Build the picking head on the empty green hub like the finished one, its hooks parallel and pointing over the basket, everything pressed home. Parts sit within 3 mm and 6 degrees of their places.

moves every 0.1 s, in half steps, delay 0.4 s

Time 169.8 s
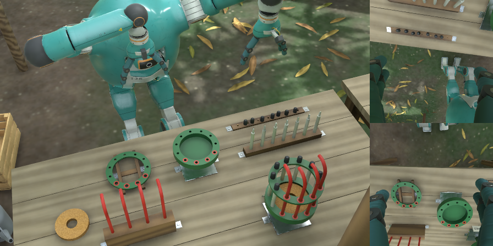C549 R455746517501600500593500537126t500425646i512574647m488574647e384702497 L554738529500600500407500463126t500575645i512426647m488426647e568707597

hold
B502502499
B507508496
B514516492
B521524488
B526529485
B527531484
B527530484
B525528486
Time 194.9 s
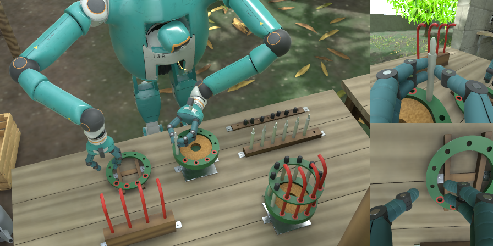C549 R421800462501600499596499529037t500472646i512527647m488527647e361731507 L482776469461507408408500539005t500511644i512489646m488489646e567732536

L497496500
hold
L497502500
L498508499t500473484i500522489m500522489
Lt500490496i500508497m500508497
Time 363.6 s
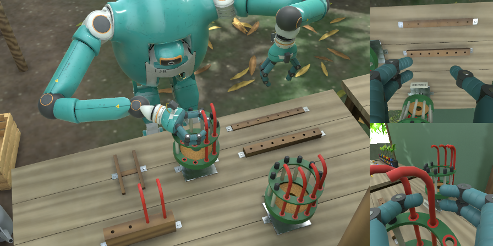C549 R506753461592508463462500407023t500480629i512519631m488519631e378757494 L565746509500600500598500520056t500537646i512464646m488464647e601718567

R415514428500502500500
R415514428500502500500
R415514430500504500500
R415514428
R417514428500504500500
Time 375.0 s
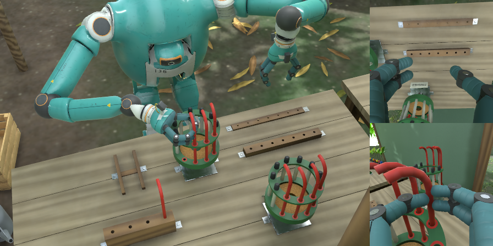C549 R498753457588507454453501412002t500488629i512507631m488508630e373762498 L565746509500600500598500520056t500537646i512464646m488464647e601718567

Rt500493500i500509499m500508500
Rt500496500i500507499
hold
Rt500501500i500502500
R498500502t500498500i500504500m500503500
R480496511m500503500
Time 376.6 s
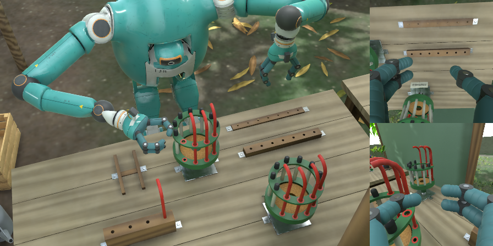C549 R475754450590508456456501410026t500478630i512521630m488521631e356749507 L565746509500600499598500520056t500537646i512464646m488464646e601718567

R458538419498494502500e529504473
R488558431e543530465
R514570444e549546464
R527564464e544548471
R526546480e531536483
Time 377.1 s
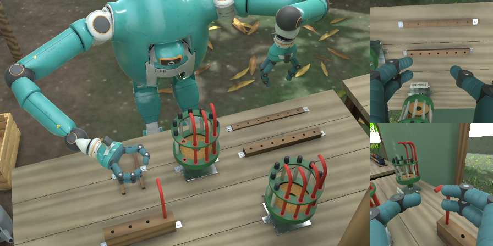C549 R459759428591509460460499408026t500478630i512521630m488521631e355736505 L565746509500600500598500520056t500537646i512464646m488464647e601718567

R516522493e518518493
R506510499e506506499
hold
hold
R515500495500498500500
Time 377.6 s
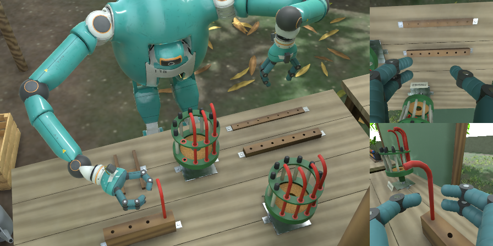C549 R463774417592508462462499408026t500478630i512521630m488521631e366745497 L565746509500600500598500520056t500537646i512464646m488464647e601718567

R528498489
R539500487500498500500
R539500485t500505500i500496500m500496500
R535500486t500506500i500495500m500495500
R526500489m500495500
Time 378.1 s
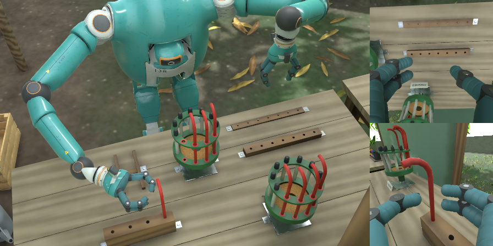C549 R465775416592508462462499407026t500478630i512521630m488521631e368746496 L565746509500600500598500520056t500537646i512464646m488464647e601718567

R515500495t500503500i500495500m500495500
Rt500502500i500495500m500495500
Rt500503500i500495500m500495500
Rt500503499i500495500m500495500
Rt500504499i500495500m500495500
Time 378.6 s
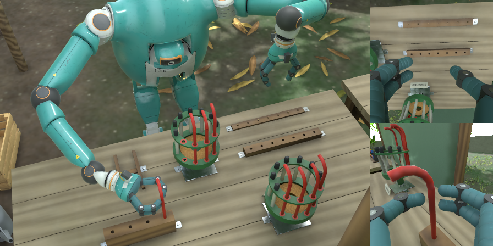C549 R474775413592509463463499407016t500483630i512516630m488516631e376748492 L565746509500600500598500520056t500537646i512464646m488464647e601718567

Rt500504500i500495500m500495500
Rt500503498i500497498m500497498
Rt500511492i500491494m500491494
Rt500518485i500485489m500485489
Rt500520483i500484488m500483488
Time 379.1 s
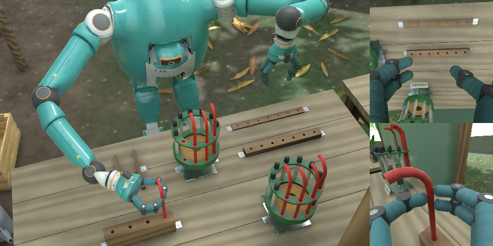C549 R474775413592509463463499407007t500487630i512510631m488510631e377748492 L565746509500600500598500520056t500537646i512464646m488464647e601718567

Rt500520485i500483489m500482488
Ri500483490
hold
Rm500481488
R498488500
R498464500
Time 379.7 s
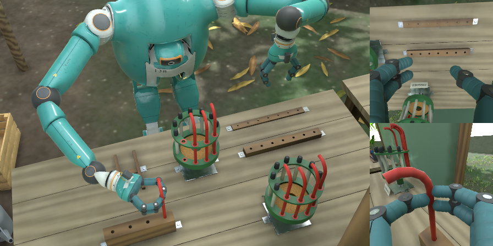C549 R474775413592509463463499407002t500489628i512508629m488509630e377748492 L565746509500600500598500520056t500537646i512464646m488464647e601718567

R500438500
R500420502
R499412504
R501410508e486426501
R500412522e480422509
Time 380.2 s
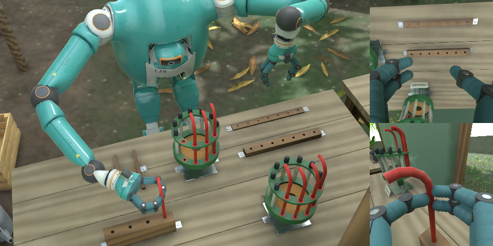C549 R474771413592508463463499407002t500489628i512508630m488508630e376746492 L565746509500600500598500520056t500537646i512464646m488464647e601718567

R500414545500502500500e467424523
R501416563500504500500e459428533
R501426573502504502500
R502428578502504502500
R502428580
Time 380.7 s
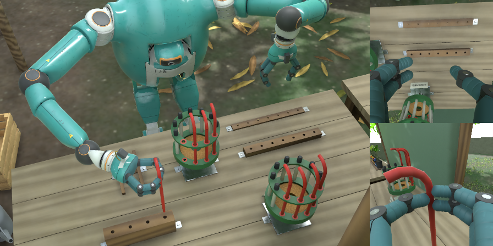C549 R474749415592509463463499407002t500489629i512508630m488508630e372728492 L565746509500600500598500520056t500537646i512464646m488464647e601718567

R504428582500504500500
R510432581502504500500
R528450580502504500500e490494512
R552480574e507538481
R558512559e521560463 Le500502500
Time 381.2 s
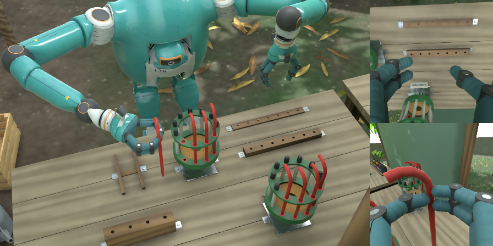C549 R474728435591510459459499409002t500489629i512508630m488508630e361713502 L565746509500600500598500520056t500537646i512464646m488464647e601718567

R546522539e520562467
R527522521e516546479
R511512508
hold
hold
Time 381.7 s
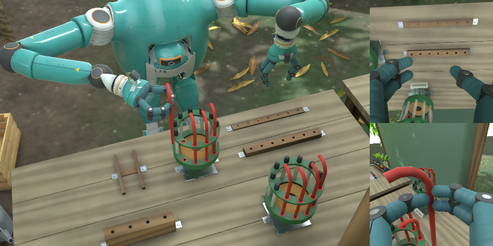C549 R483719455589511456456500410002t500489629i512508630m488508630e360716503 L565746509500600500598500520056t500537646i512464646m488464647e601718567

R506504509498492498500
R511506518499484496500e500518498
R511508518e501522496
R506510511e503518496
R503514505e500514498
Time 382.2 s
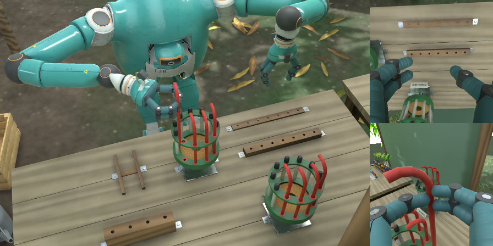C549 R487722457589510456456500410002t500489629i512508630m488508630e362722500 L565746509500600500598500520056t500537646i512464646m488464647e601718567

R500516502
R500522500
R500522500
R500526500
R500526500
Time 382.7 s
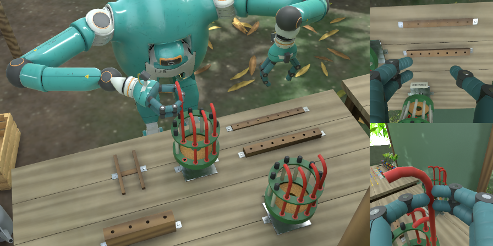C549 R489724461592508463463500407002t500489629i512508630m488508630e362726499 L565746509500600500598500520056t500537646i512464646m488464647e601718567

R500516500
Rt500520486i500483489m500481487
R500500500
hold
R500504500
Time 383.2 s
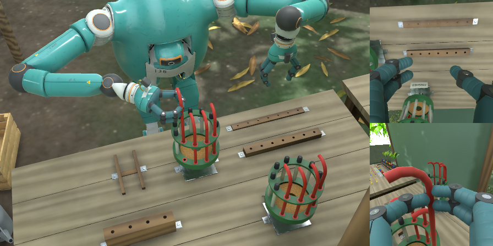C549 R489730461592508463463500407002t500489629i512508630m488508630e362732499 L565746509500600500598500520056t500537646i512464646m488464647e601718567

R500516500
R500534500
R500554498
R500566498
R500560500
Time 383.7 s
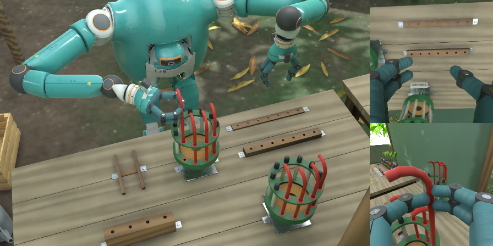C549 R489731461592508463463500407002t500489629i512508630m488508631e362732499 L565746509500600500598500520056t500537646i512464646m488464647e601718567

R500548500
R500536500
R500526500
R500514500
hold
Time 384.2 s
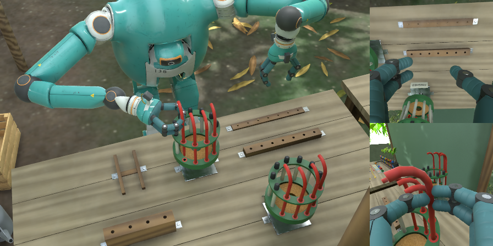C549 R489745461592508463462500407002t500489629i512508630m488508631e362744500 L565746509500600500598500520056t500537646i512464646m488464647e601718567

hold
R500514500
R500526500
R500528500
R500522500500500502500
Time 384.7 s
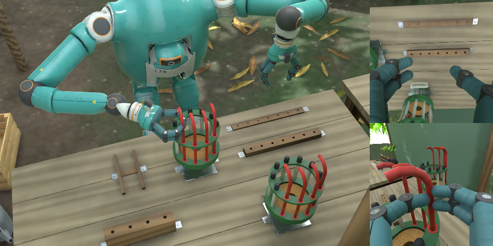C549 R489750460592508463462500407002t500489629i512508630m488508631e362750501 L565746509500600500598500520056t500537646i512464646m488464647e601718567

R500528500503500505500
R500532500i500482488m500481485
R502532500503500505500t500520484m500482487
R502530500
R502520502504500501500e500502500
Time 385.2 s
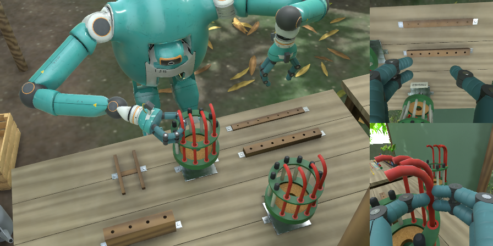C549 R489754460592508463463499407002t500490629i512509630m488509631e363753502 L565746509500600499598500520056t500537646i512464646m488464647e601718567

R502510502e500502502
R502500502502500498500e500504502
R502492502e500502500
R502490500
R500492500
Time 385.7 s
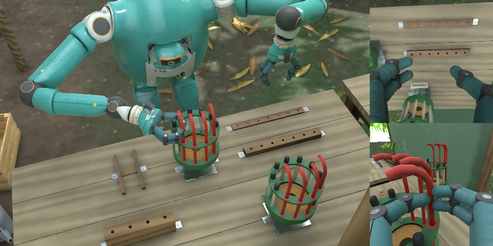C549 R489754460593509463463499407002t500490629i512509630m488509630e363751502 L565746509500600500598500520056t500537646i512464646m488464647e601718567

hold
hold
hold
hold
hold
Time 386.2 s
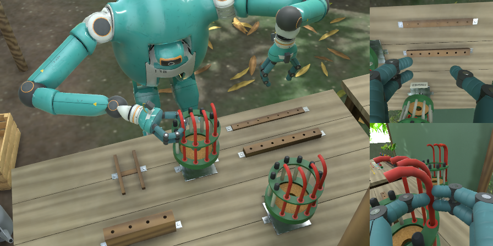C549 R489753461593509463463500407002t500489629i512508630m488509631e363751501 L565746509500600500598500520056t500537646i512464646m488464646e601718567

R500502500
R500506500t500516488i500487492m500486491
R500504500500500500500t500506496i500495497m500495497
Rt500499500i500501500m500501500
Rt500498500i500502500m500502500
Rt500497500i500503500m500503500
Rt500496500i500503500m500504500
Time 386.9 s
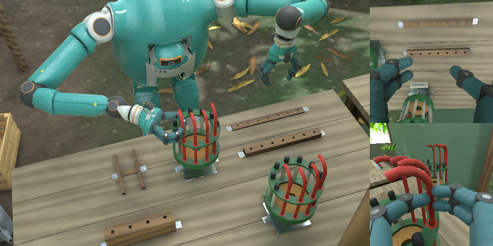C549 R489753460593508463463500407002t500489629i512508630m488509631e363752502 L565746509500600500598500520056t500537646i512464646m488464646e601718567

Rt500493500i500507500m500507500
Rt500495500
hold
hold
R496502501t500498500i500503500m500503500
R478496508t500497500i500503500m500504500
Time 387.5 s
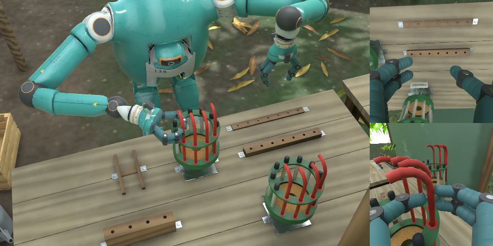C549 R489753460593508463463500407013t500484629i512513631m488513631e363752502 L565746509500600500598500520056t500537646i512464646m488464647e601718567

R454490516i500503500
R426486517t500490501i500511500m500511500
R406484512t500486505i500518508m500518508
R401484496t500484508
R400488480m500510506
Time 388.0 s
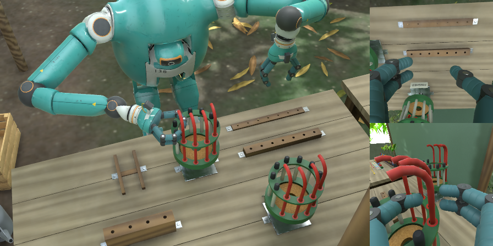C549 R487753461593508463463500407023t500479629i512519631m488519631e361751503 L565746509500600500598500520056t500537646i512464646m488464647e601718567

R399490472
R404490470
R423492476
R446494482
R471498491
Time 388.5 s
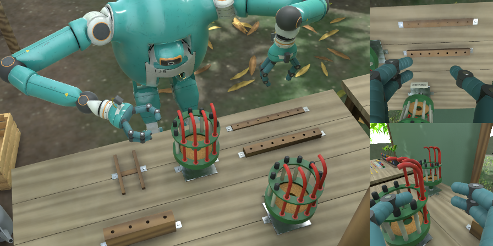C549 R463749462593508463463500407057t500463636i512537638m488537638e344737519 L565746509500600500598500520056t500537646i512464646m488464647e601718567

R491500496
hold
hold
hold
hold
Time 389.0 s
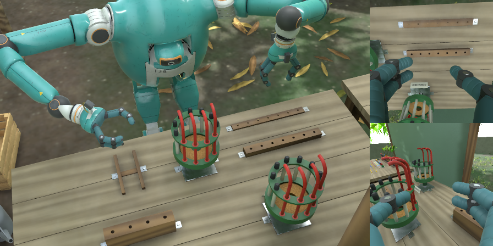C549 R445748457593508463463500407060t500461638i512538639m488538639e339724529 L565746509500600500598500520056t500537646i512464646m488464647e601718567

hold
hold
hold
hold
hold
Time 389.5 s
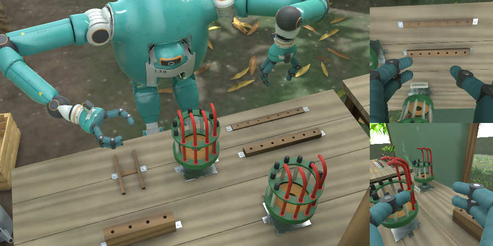C549 R445748456593508463463500407060t500461637i512538639m488538639e339724529 L565746509500600500598500520056t500537646i512464646m488464647e601718567

hold
hold
hold
hold
hold
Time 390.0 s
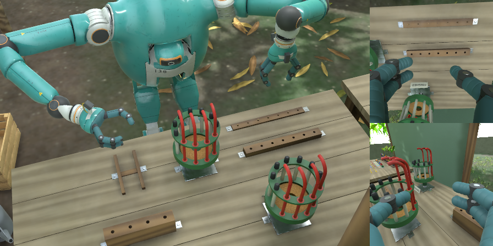C549 R445748456593508463463500407060t500461637i512538639m488538639e339724529 L565746509500600500598500520056t500537646i512464646m488464646e601718567

done
